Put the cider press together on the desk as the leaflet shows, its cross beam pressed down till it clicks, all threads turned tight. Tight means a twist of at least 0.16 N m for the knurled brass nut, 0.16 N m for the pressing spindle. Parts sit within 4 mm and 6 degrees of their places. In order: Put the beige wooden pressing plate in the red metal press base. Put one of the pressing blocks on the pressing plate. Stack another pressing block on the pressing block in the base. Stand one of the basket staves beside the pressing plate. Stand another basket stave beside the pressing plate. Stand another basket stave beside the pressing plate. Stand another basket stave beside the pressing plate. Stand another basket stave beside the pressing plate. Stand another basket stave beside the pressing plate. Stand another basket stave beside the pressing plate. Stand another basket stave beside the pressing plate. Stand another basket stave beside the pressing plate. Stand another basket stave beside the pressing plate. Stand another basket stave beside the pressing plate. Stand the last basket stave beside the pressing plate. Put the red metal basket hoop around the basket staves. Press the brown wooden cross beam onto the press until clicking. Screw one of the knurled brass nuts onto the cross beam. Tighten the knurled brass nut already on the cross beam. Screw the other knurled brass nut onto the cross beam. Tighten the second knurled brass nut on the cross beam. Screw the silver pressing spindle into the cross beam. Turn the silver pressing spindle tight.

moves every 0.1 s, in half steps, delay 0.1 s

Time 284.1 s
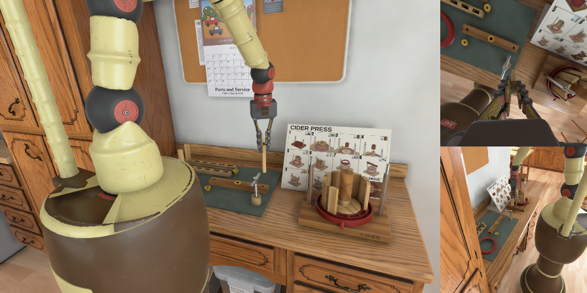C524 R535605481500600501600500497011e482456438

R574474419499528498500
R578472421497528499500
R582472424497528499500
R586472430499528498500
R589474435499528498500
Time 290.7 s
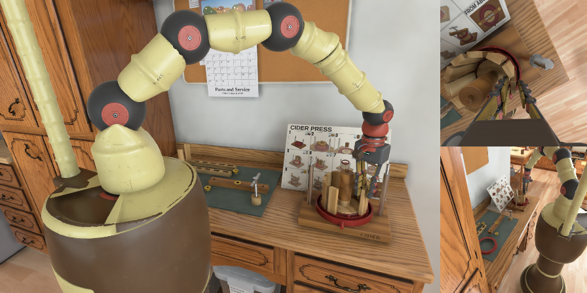C524 R613636443500600500559500420022e533502422

R494416499500500500506
R489398502500502500500
R477392505500506500500
R460396512500510500500
R441408519498512501500
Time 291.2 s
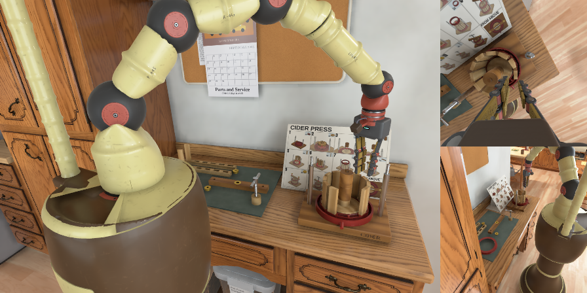C524 R610613444501600501557500418023e526486421

R422432526499512503500
R405460533499514503500
R394486535499514503500
R394502539499514503500
R398510544499514503500
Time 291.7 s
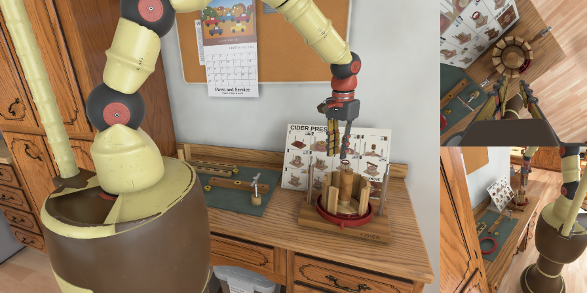C524 R587602452501600500547499412028e511468423

R399514550501514502500
R403512555501514502500
R402512558501514502500
R406512561500514500500
R407514562501514502500
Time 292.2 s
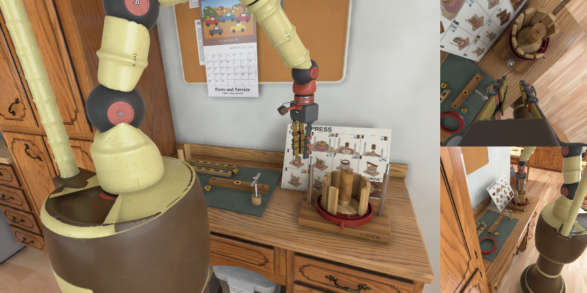C524 R562606467501600500535500406028e498462430

R411512565501514502500
R412512566499514503500
R412512571501514502500
R413512572501514502500
R414512570501514502500
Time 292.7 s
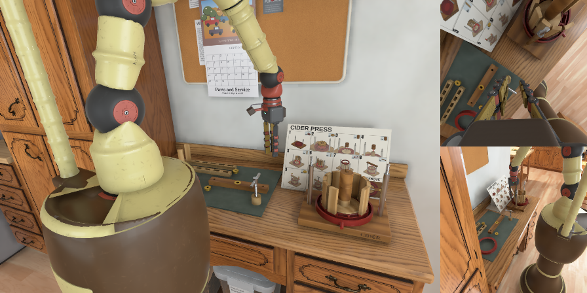C524 R539611485501600500522499403028e488461440

R417514570501514502500
R418514572503514501500
R418514572503514501500
R416512573501514502500
R418512572501514502500
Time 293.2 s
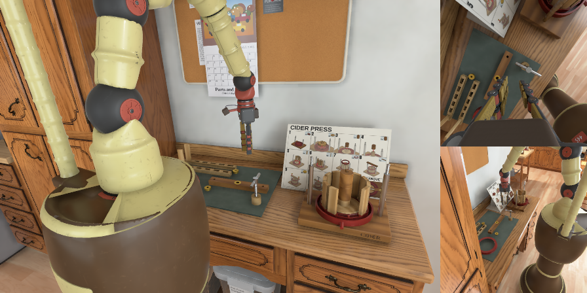C524 R517615504501600499509499400028e478462452

R419512574501514502500
R418514572503514501500
R419514571503514501500
R419514571501514502500
R421512572501514502500
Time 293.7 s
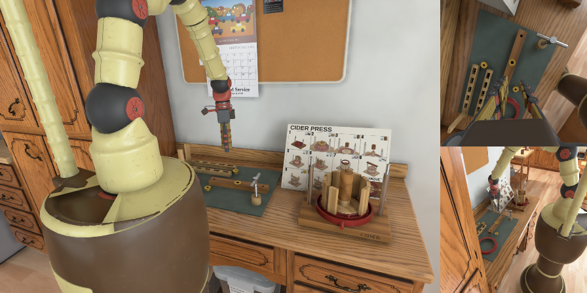C524 R495619524501600499496499400028e468467464

R419512571501514502500
R419512571503512501500
R421512572503512501500
R419514571503514501500
R419514571501514502500
